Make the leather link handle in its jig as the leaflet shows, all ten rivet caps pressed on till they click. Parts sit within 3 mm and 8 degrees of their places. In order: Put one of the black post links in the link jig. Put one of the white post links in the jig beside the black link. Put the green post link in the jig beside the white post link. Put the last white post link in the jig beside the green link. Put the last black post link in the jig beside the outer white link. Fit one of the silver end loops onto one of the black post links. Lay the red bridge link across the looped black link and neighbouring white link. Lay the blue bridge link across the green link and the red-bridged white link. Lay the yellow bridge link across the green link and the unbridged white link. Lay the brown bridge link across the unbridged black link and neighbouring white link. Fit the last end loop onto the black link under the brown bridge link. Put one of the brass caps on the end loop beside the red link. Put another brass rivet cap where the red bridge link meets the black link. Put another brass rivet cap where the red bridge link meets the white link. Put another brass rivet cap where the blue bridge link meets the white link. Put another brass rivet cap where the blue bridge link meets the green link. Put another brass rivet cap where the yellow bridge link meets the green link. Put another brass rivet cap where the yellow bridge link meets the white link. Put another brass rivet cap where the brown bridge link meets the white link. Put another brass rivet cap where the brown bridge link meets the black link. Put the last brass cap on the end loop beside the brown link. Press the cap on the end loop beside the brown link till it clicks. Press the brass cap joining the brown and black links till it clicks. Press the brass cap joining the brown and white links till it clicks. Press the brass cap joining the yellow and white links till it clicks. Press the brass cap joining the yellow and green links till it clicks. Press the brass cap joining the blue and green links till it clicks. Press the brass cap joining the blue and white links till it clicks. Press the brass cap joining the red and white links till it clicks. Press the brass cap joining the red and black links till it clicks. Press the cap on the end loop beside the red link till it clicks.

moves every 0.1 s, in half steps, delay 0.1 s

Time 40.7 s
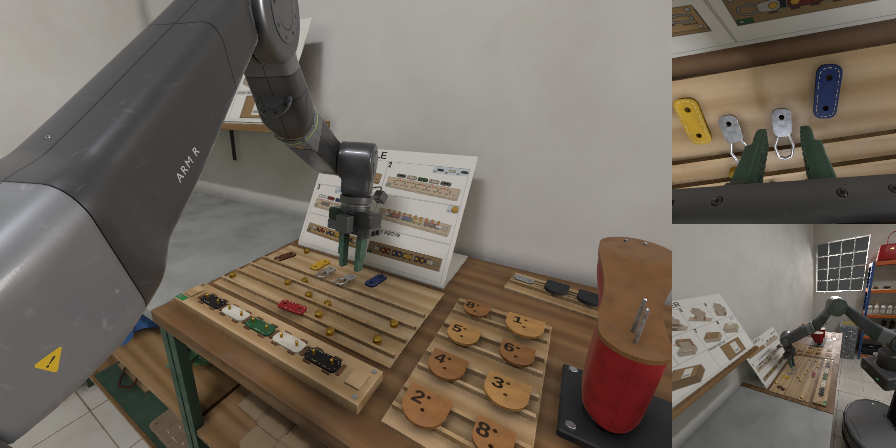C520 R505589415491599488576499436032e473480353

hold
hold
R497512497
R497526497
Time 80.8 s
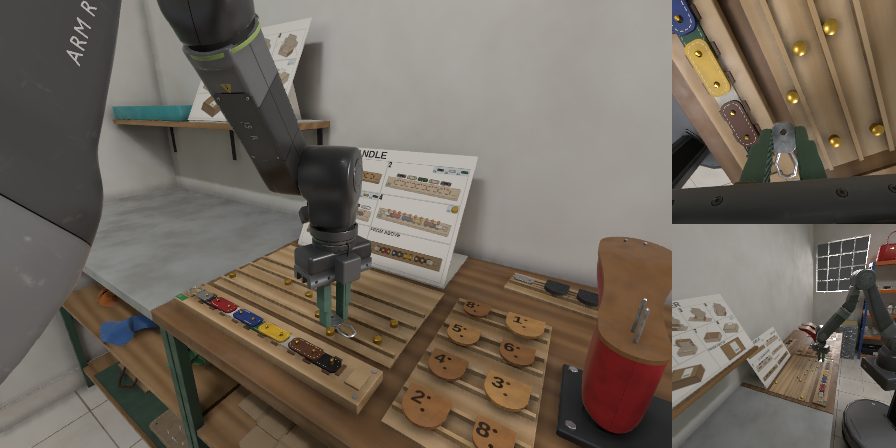C520 R496584358498600498578502562021e466446321

R500524440502464499500
R499516469500480498500
hold
R498500500500500500500
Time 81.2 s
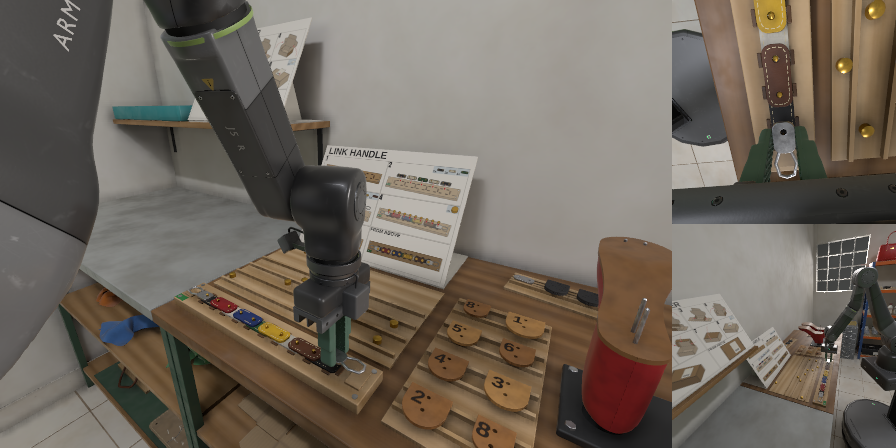C520 R496588345500600500559500581021e468445318

hold
hold
hold
R498504500
R498510500
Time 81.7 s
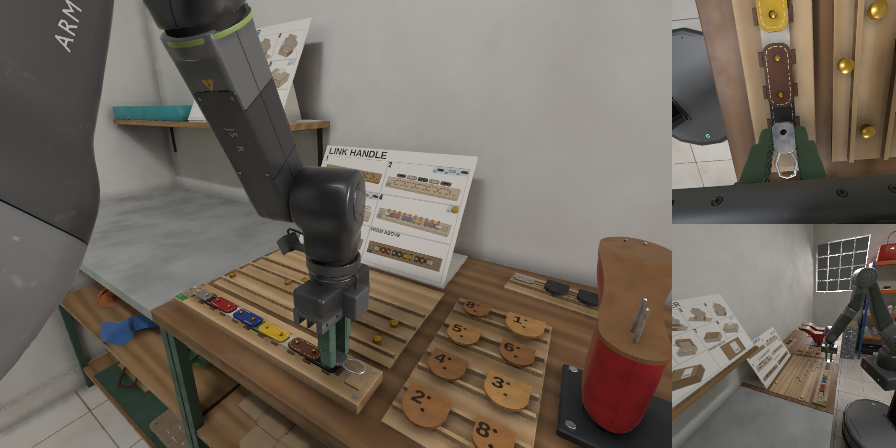C520 R496588346500600500559500581021e468446319

R500516500
R500520498
R499514498500498498500
R499504498
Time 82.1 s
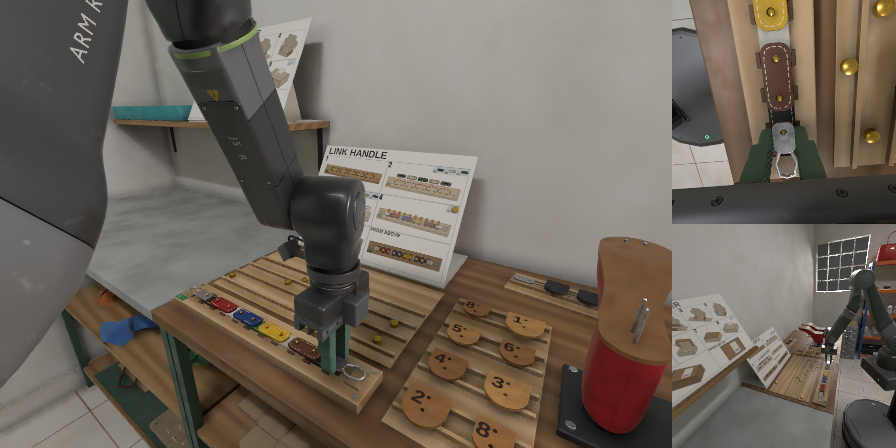C520 R496592346500600500559500581022e469448322

R499500498500500500500
hold
hold
R500500500500500500510
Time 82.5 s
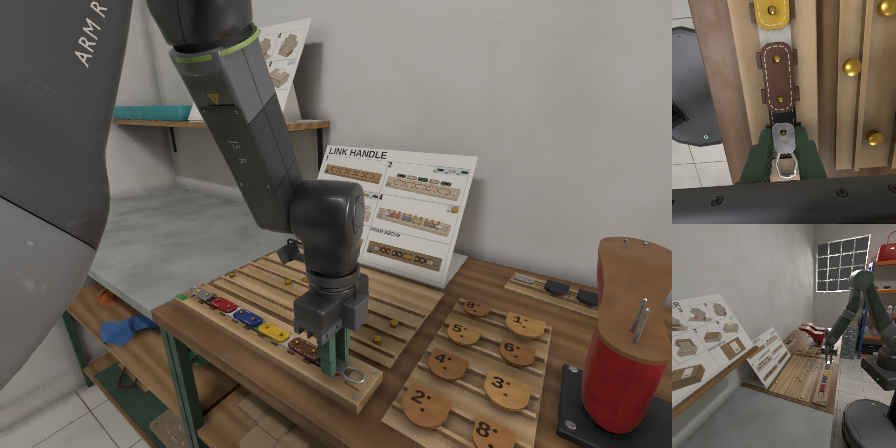C520 R496592346500600500558500581021e469448322

R500500500500500500508
hold
R499500498
hold
hold
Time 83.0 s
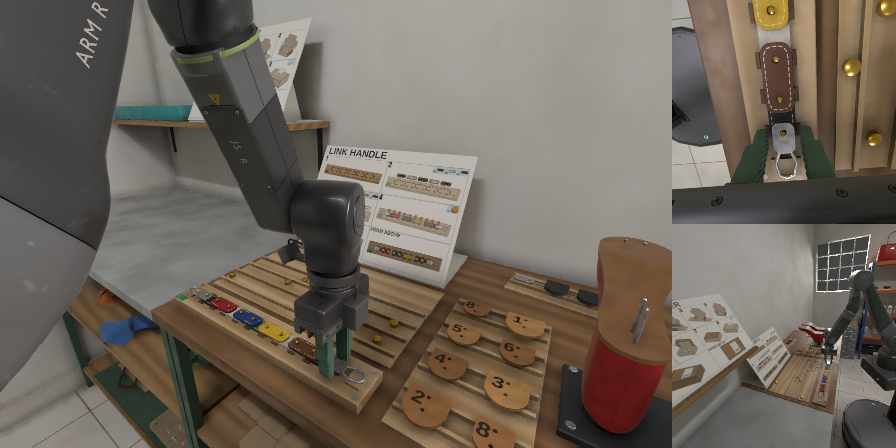C520 R496592346500600500558500581029e469448322

hold
hold
R500474500
R499452506500502500495
R492456541500512498500
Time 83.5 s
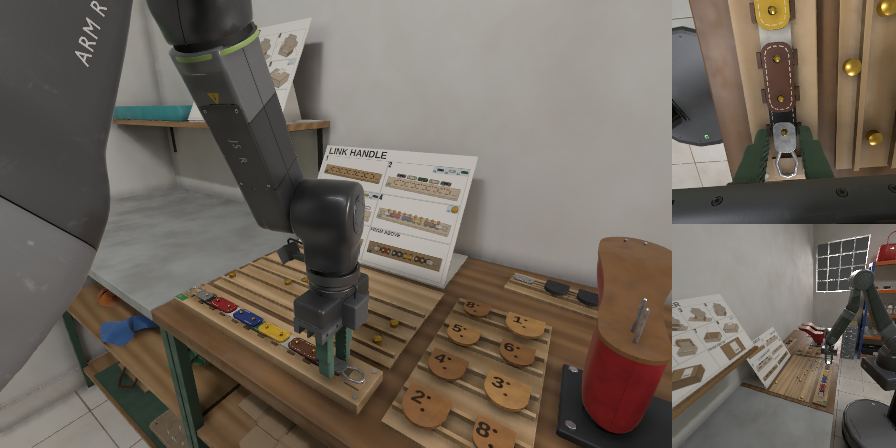C520 R496588346500600500559500581024e468445318

R485476579500524500500
R482488601500534500500
R482492603500542500500
R482492603500546500500
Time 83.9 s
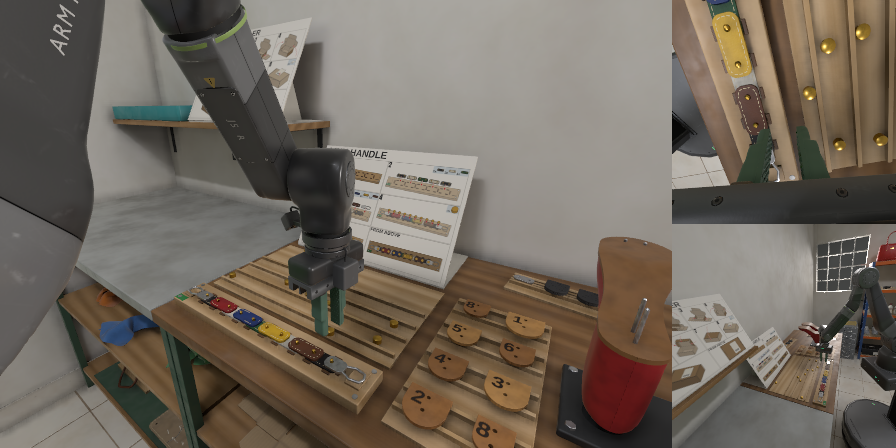C520 R493584360500600499571500571024e464446321

R482492603502546500500
R482492603502546500500
R482494601502546500500
R484496601502546500500
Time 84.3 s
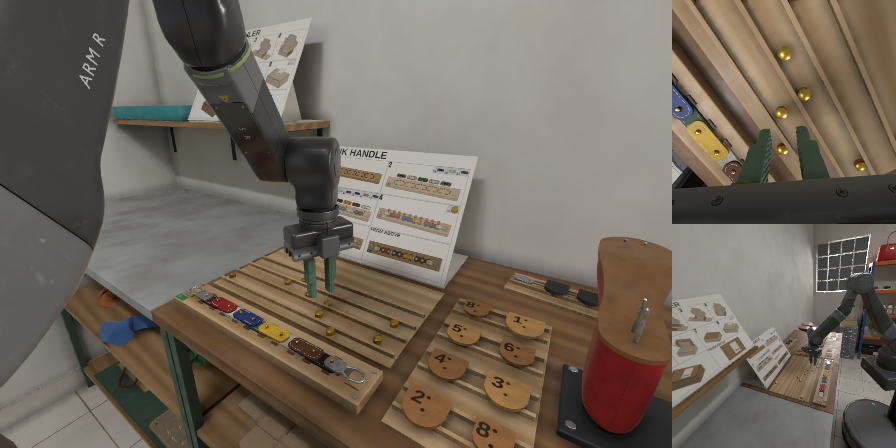C520 R489582382500600499590500543024e461452330

R482498601500546500500
R482500601500546500500
R482500603502544500500
R484502601502544500500
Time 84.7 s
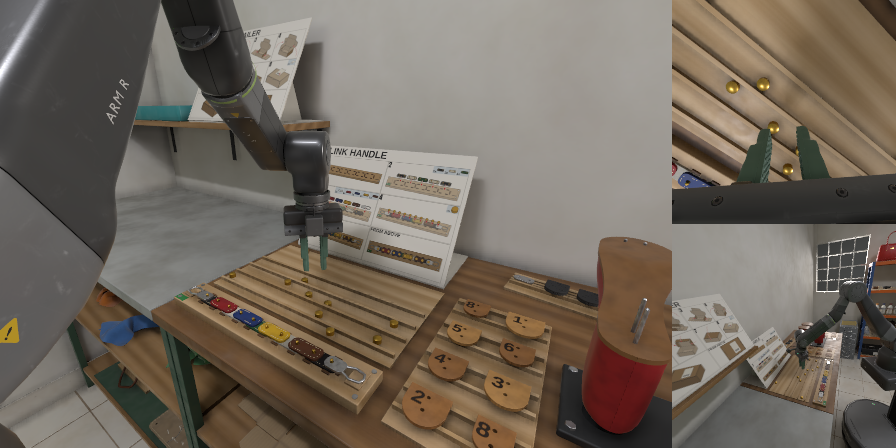C520 R485582404500600499599500510024e459461341

R484504601502546500500
R482506601502546500500
R482506601502546499500
R482512599502546499500
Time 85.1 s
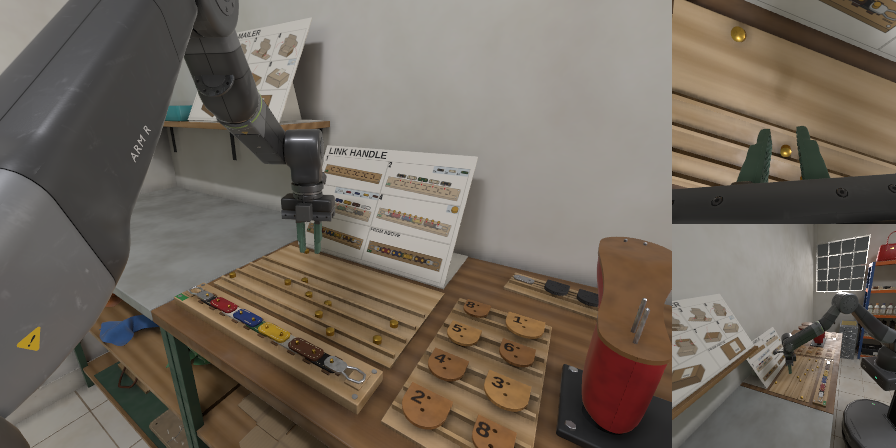C520 R481583429500600499596500472024e456478355

R483518597502544500500
R487526579502538500500
R490528557502530500500
R495518528502516500500
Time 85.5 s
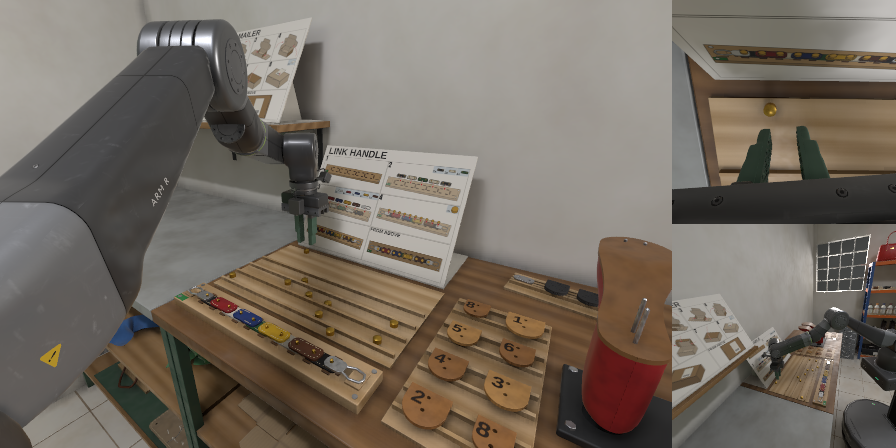C520 R477587447500600500585500447024e455493363

R498506508
hold
hold
R500520498
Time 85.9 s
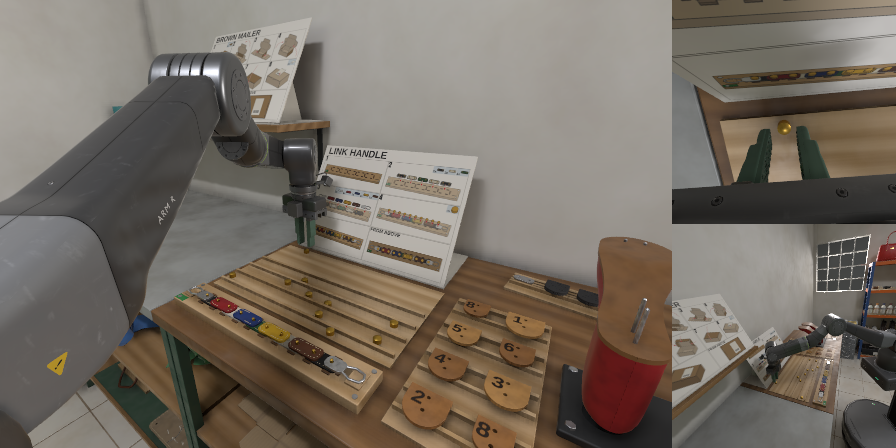C520 R477590450500600500581500441024e455499366

R500536498500500500484
R500530498
hold
R500498498
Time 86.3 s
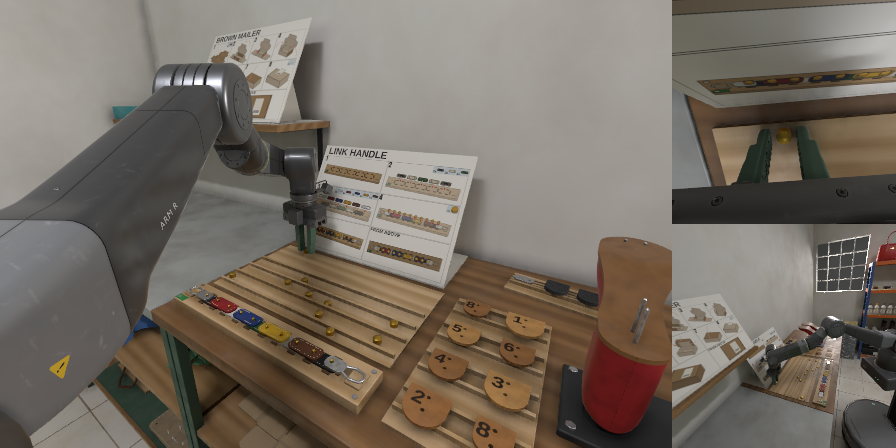C520 R477595450500600500581500441021e455502367

hold
hold
R500498498500500500494
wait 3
R499472498
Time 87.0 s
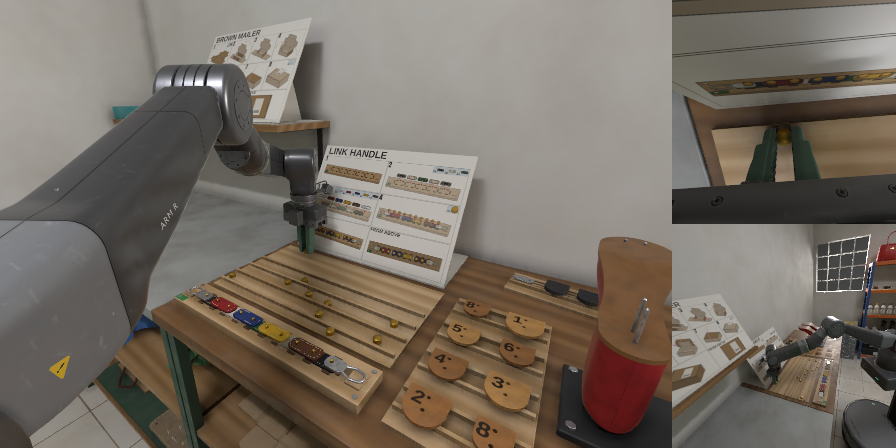C520 R477595450500600500581500441014e455502367

R496448493
R475442467
R453454437
R439468421
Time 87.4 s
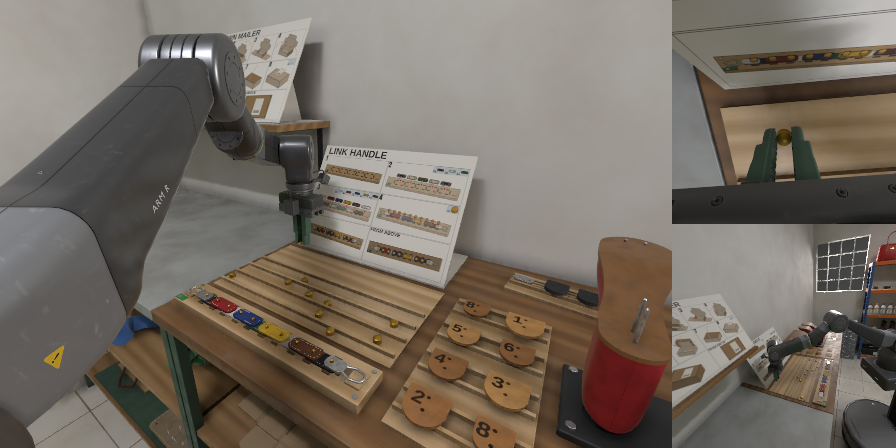C520 R472585444500600500581500441014e452488361

R436484415
R436494415
R436494415
R436496415
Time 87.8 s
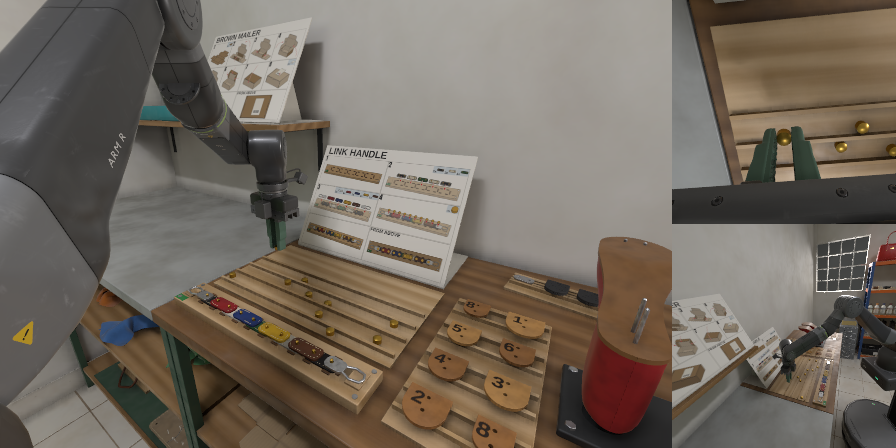C520 R460583428500600500581500441014e447475353

R434498414
R436500415
R436502415
R436506415
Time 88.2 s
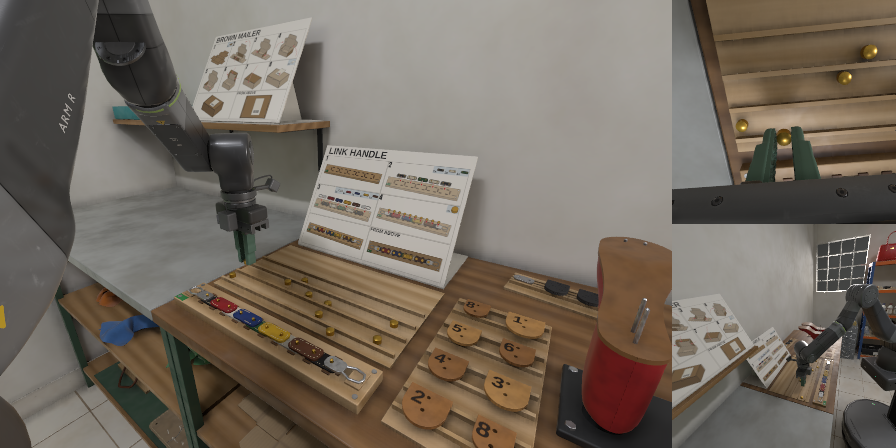C520 R447583410500600500581500441014e439463343

R438508417
R447512430
R461516447
R480512473
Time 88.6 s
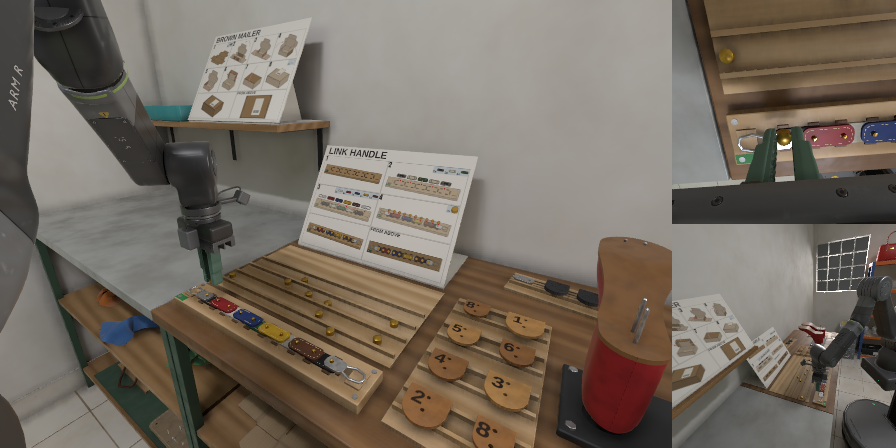C520 R434586394500600500581500441014e432456335

R494504490
hold
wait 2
R500506498
R501514496
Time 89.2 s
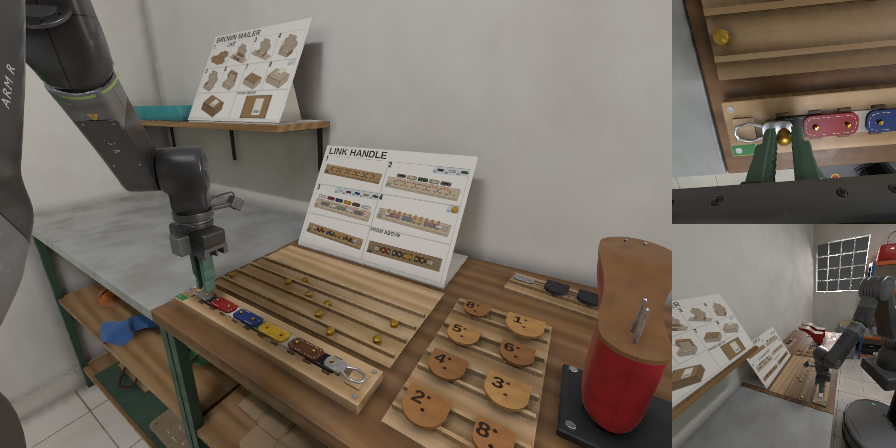C520 R433587392500600500581500441014e431456334

R501516496
R500510498
hold
R500500498
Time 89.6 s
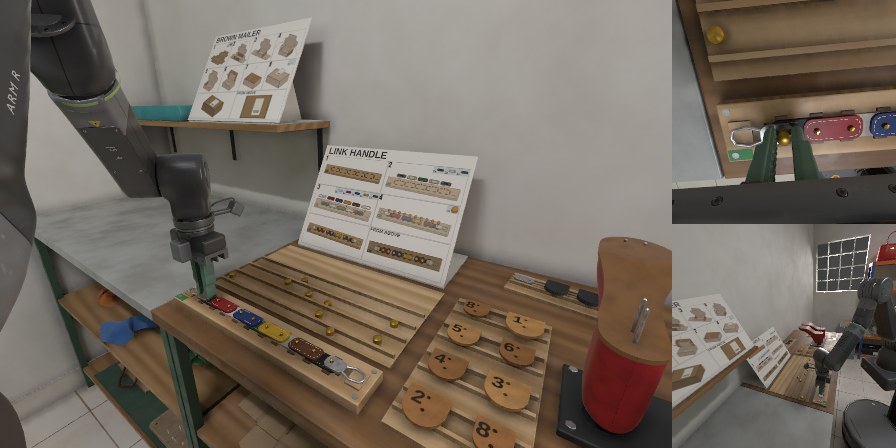C520 R433590392500600500581500441014e430457336

hold
hold
R500500498500500500510
R500500498500500500508
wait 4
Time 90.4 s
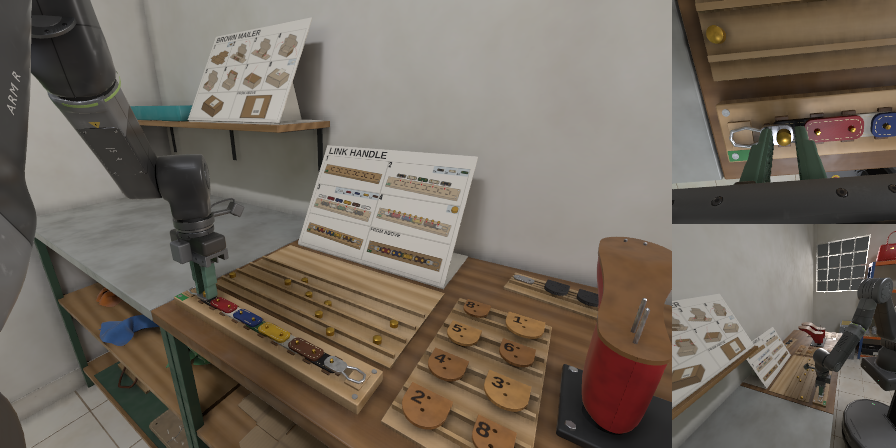C520 R433590392500600500581500441022e430458336

hold
hold
R500472498
R502452507500500500503
R509462541
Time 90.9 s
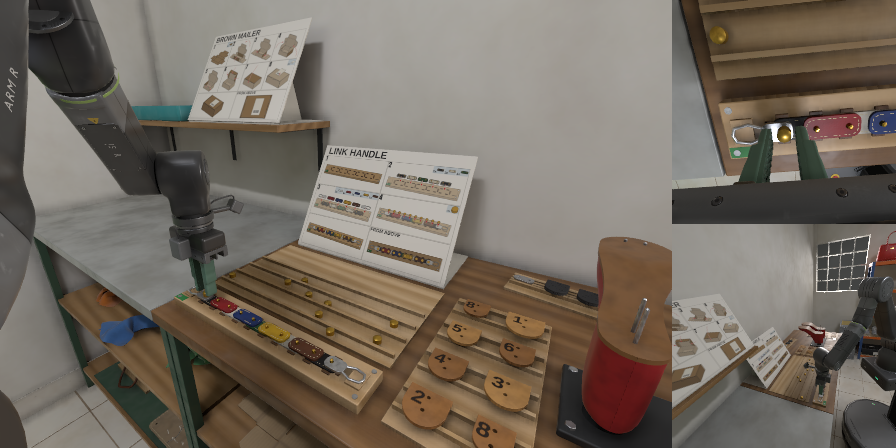C520 R433587392500600500581500441022e430456335

R514492579
R517508601
R515512598
R512522579502500500500
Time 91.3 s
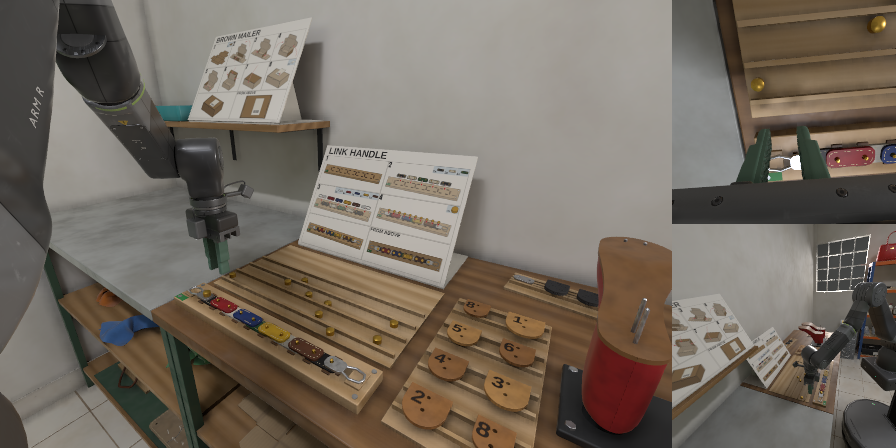C520 R435585411500600499581499441025e432464343

R509528556
R505520530
hold
hold
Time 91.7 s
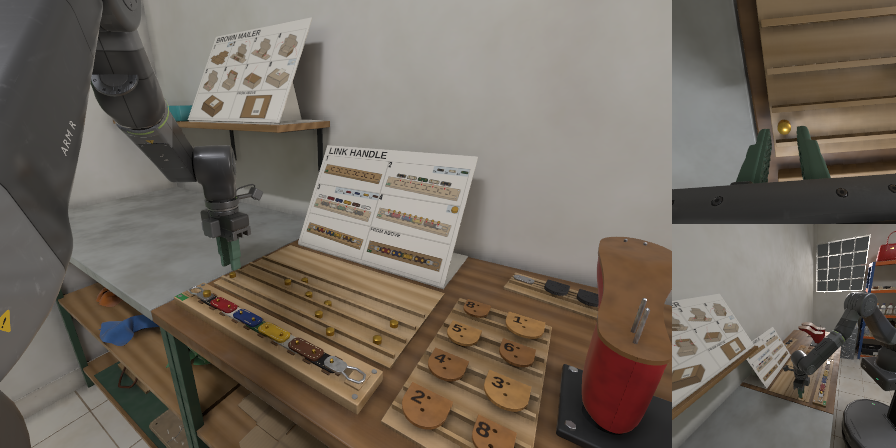C520 R436590420500600500581500441025e433471349

hold
R500520498
R500538498500500500483
R500532498
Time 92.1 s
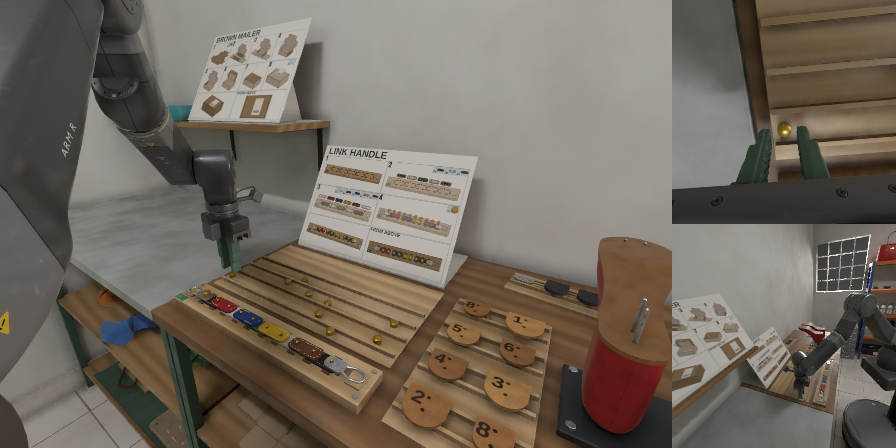C520 R436594419500600500581500441025e432473350

hold
hold
hold
hold
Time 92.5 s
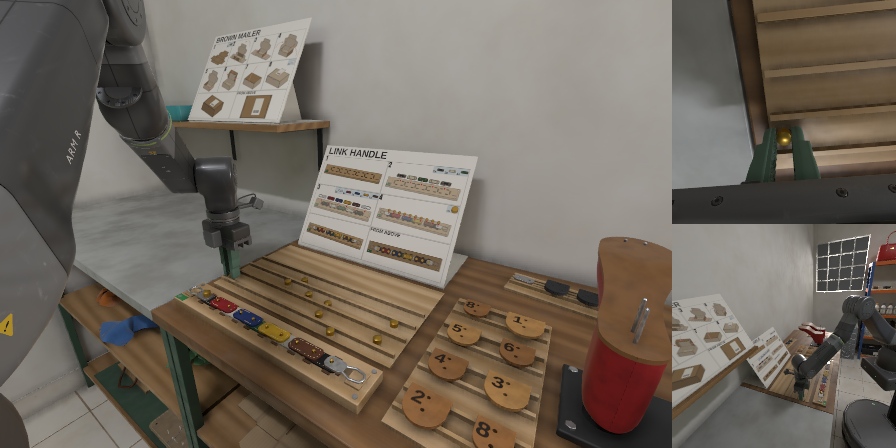C520 R436595419500600500581500441014e432474351

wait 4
R502474499
R502450492
R505442464
R505454435
